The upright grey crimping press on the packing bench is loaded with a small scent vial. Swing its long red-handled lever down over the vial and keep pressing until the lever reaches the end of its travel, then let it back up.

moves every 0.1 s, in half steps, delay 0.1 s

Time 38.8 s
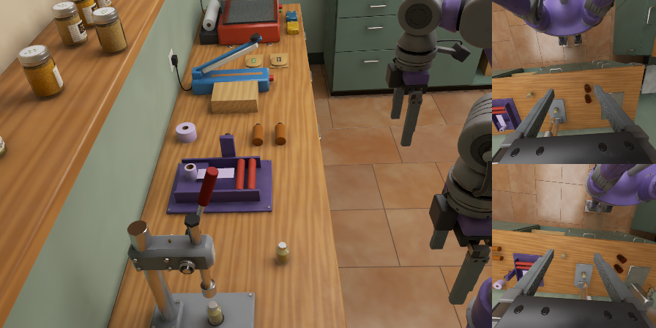C541 R566633425501600501495501400080e626636391 L559634341500600500495500400080e616637307

hold
R494500499496506502500
R484502498491514505500
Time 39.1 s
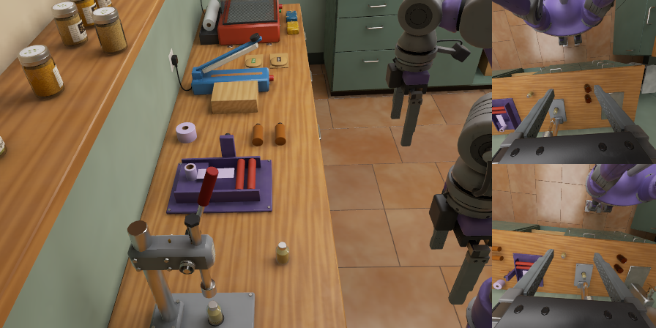C541 R566633425501600500495500400080e626636391 L559634341500600500495500400080e616637307

R464506498481528510500
R442508498468544513500
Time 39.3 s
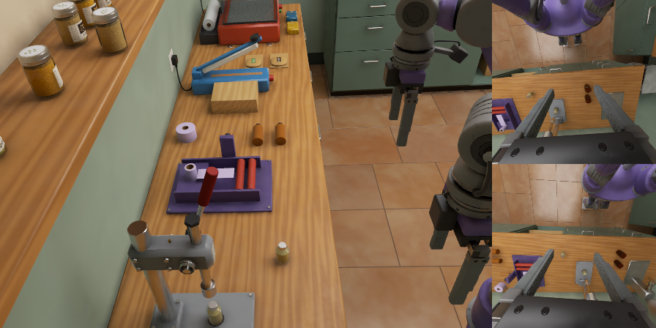C541 R564634425498600495487495401080e625636392 L559634341500600500495500400080e616637307

R425510502460554514500
R415510505457556511500
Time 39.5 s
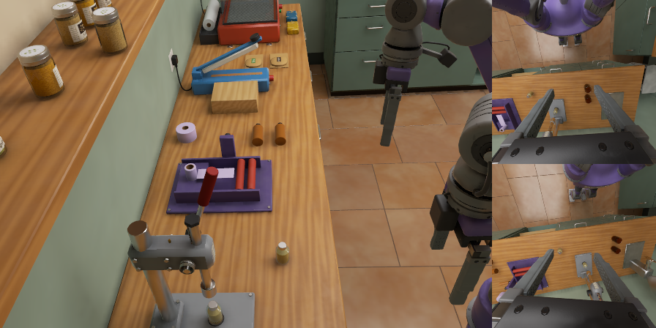C541 R557635424491598483469481407080e622637395 L559634341500600500495500400080e616637307

R411508504453556507500
R409508506451554505500
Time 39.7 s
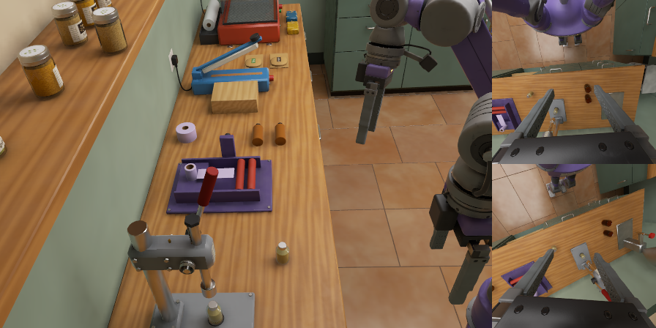C541 R547636425482594470451465420080e619638398 L559634341500600500495500400080e616637307

R409508508449550503500
R408508510448548500500
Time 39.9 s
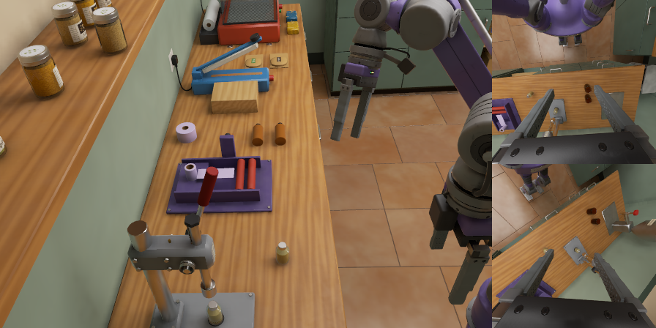C541 R537637426473586457437451440080e616639401 L559634341500600500495500400080e616637307

R410506510444546498500
R410504510442544494500
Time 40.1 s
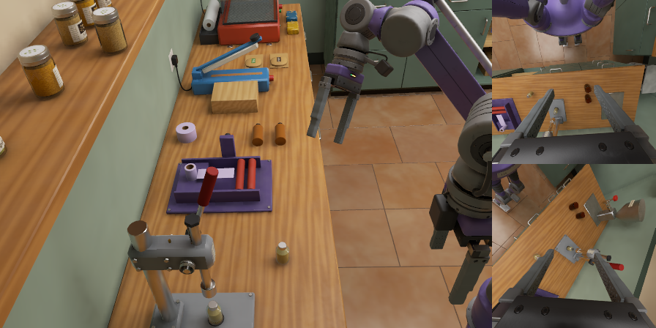C541 R526638427465576446428441463080e614640404 L559634341500600500495500400080e616637307

R411504508443540492500
R409506506441536492500
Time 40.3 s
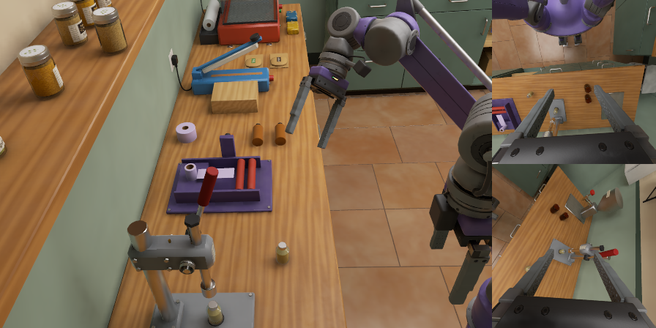C541 R516638428457565437422438489080e611641407 L559634341500600500495500400080e616637307

R411506504437534489500
R411504503437530487500
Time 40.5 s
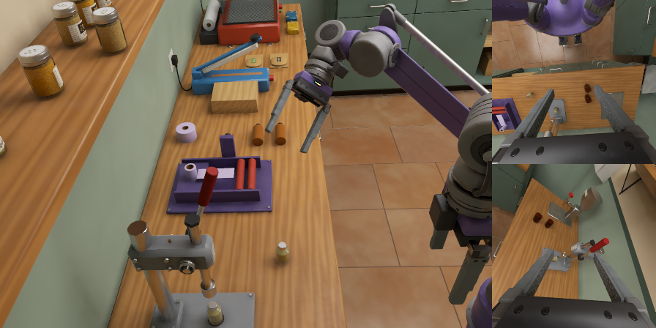C541 R506639428451551429420442514080e609642409 L559634341500600500495500400080e616637307

R412504495441524488500
R413506487445518488500
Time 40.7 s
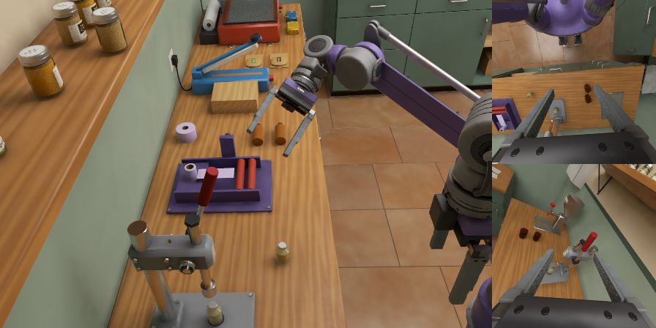C541 R496640428445536425420452535080e607644410 L559634341500600500495500400080e616637307

R426508478457512489500
R444508474473508493500
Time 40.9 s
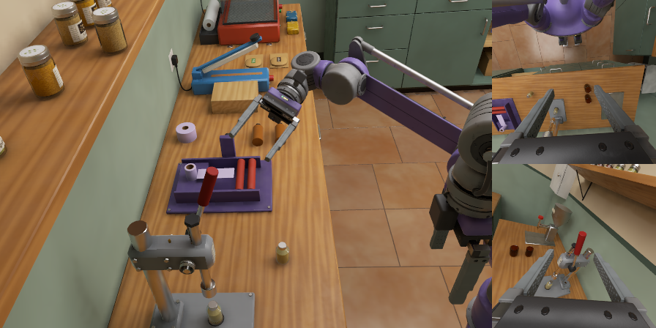C541 R487640426442523422420464548080e603646412 L559634341500600500495500400080e616637307

R464506476486504497500
R480504482496502500500
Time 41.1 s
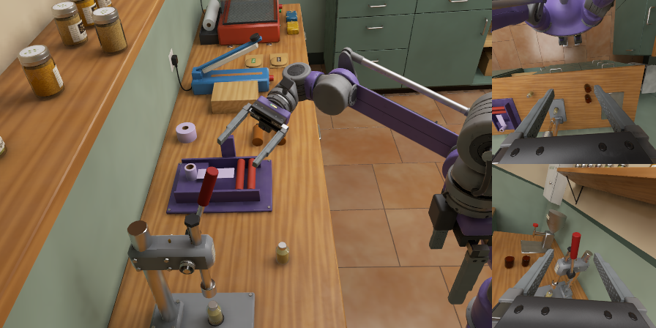C541 R481641423441518421421470553080e601647411 L559634341500600500495500400080e616637307

R491502489
hold
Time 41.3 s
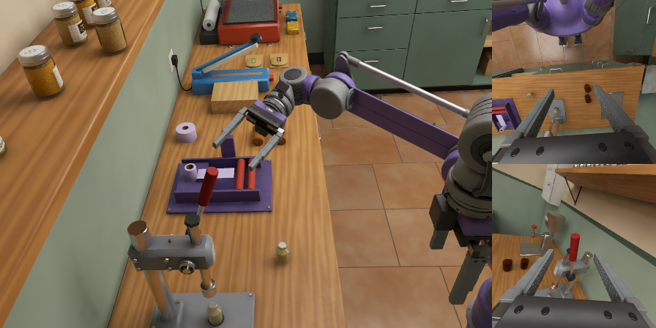C541 R480642421440517422421471554080e600647411 L559634341500600500495500400080e616637307

R500500500
hold
R500500500500500500496
R491504491
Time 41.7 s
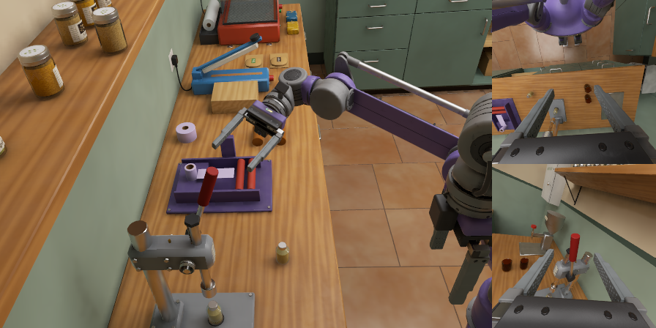C541 R480642421440518422421470554080e600647411 L559634341500600500495500400080e616637307

R478512476500500500482
R462518458
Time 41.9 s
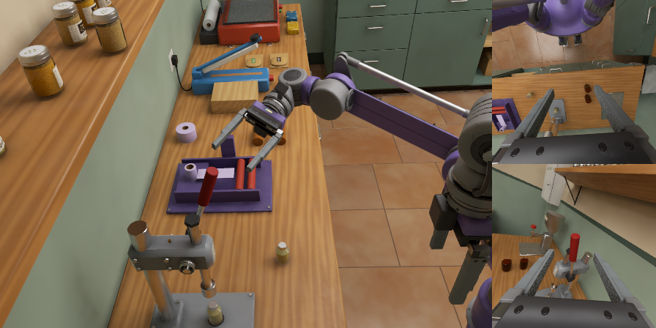C541 R479642421440517422421470554076e600647411 L559634341500600500495500400080e616637307

R451522446500500500487
R450522442
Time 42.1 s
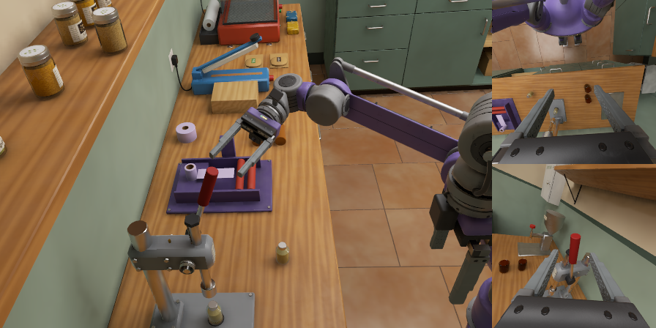C541 R475644416440517422421470554062e599647409 L559634341500600500495500400080e616637307

R453518447500502500490
R464512458
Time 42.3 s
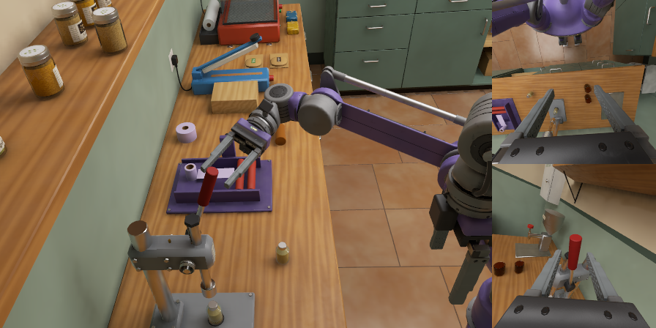C541 R469647410440517422421471554050e597648408 L559634341500600500495500400080e616637307

R479506472
R490502485
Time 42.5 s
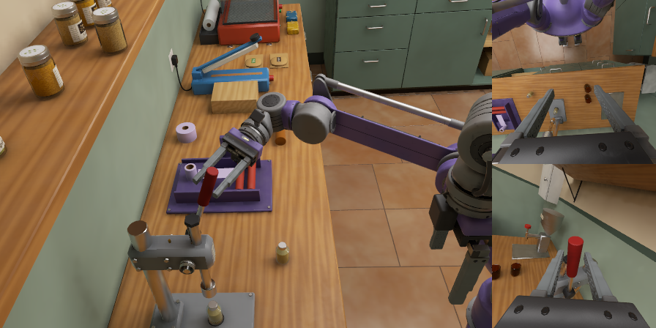C541 R465648405440517422421470554040e595649407 L559634341500600500495500400080e616637307

hold
hold
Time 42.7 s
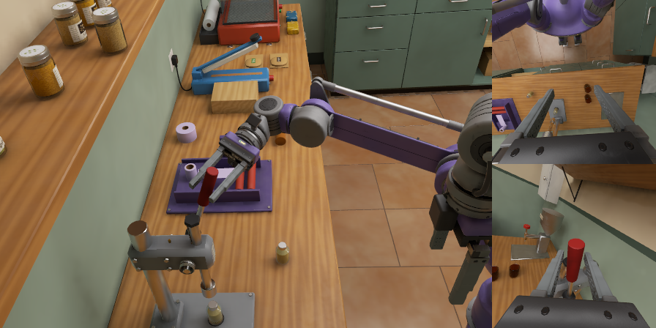C541 R464648403440517422421470554040e594649406 L559634341500600500495500400080e616637307

R500500500500500500460
hold
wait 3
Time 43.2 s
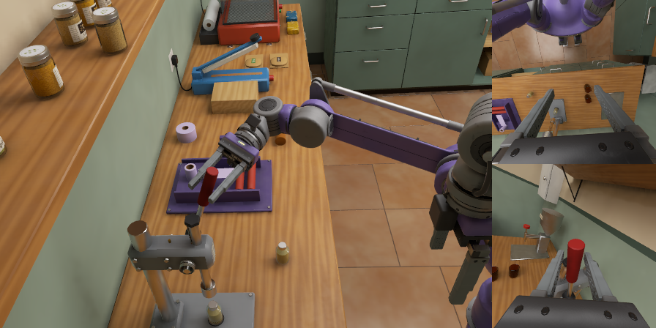C541 R464648402440517422421470554040e594649406 L559634341500600500495500400080e616637307

hold
hold
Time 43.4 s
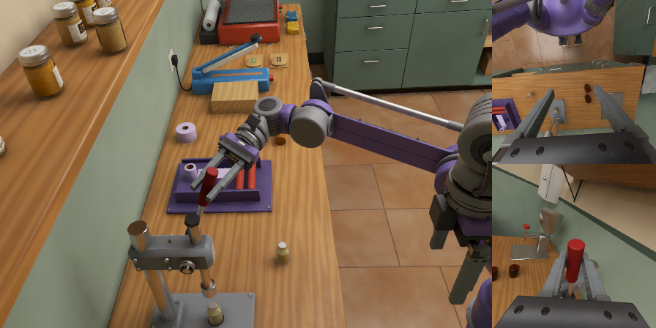C541 R464648402440517422421470554022e594649406 L559634341500600500495500400080e616637307

hold
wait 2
R512506499503498506500
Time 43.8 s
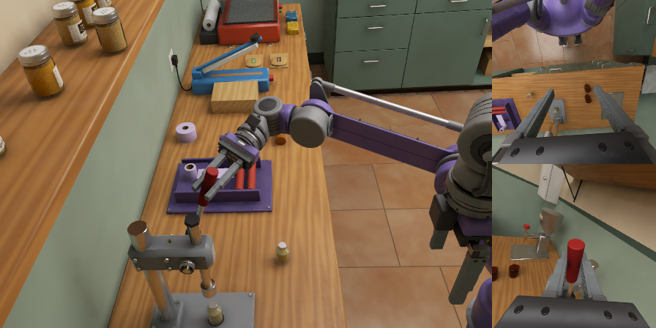C541 R464648402440517422421470554022e594649406 L559634341500600500495500400080e616637307

R526510499508498515500
R538518498514496524500
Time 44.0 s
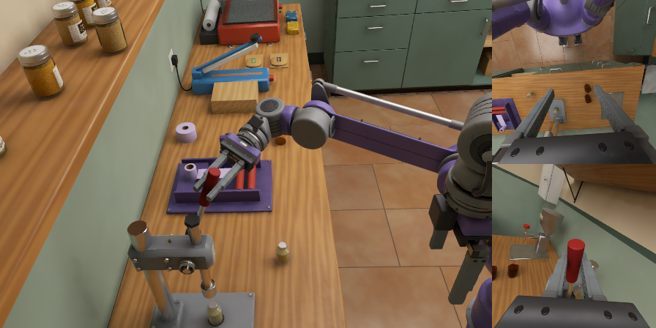C541 R465649402439516422422467554022e596648406 L559634341500600500495500400080e616637307

R546526499519494528500
R549530497521494530500
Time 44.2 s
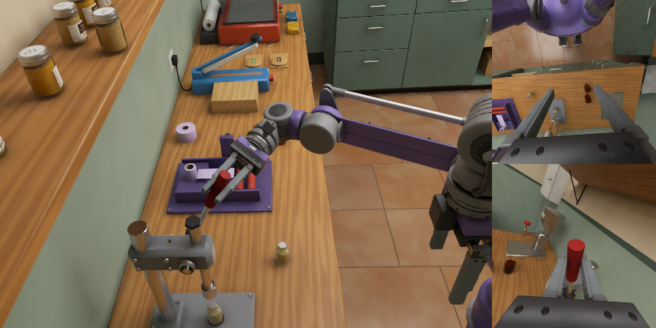C541 R470651402439513422426457551023e600645404 L559634341500600500495500400080e616637307

R547534497523494531500
R542536499523494533500
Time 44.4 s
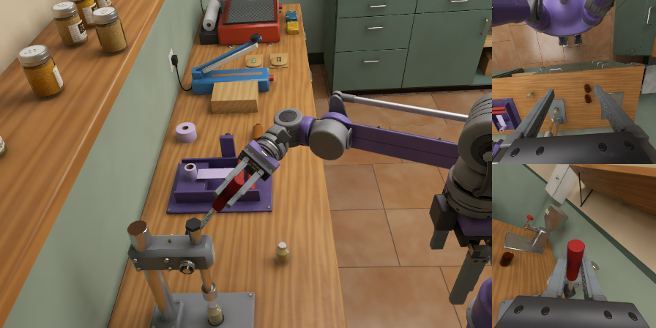C541 R475654402439511422431445547023e605643402 L559634341500600500495500400080e616637307

R538538498523494533500
R536542498523496533500
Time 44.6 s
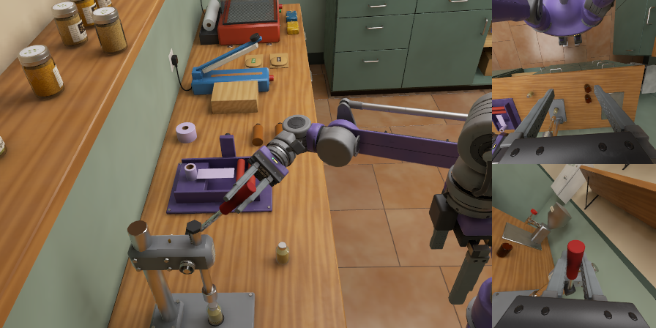C541 R479658402439509421438433541023e608641401 L559634341500600500495500400080e616637307

R532544497523496533500
R530546497522498535500
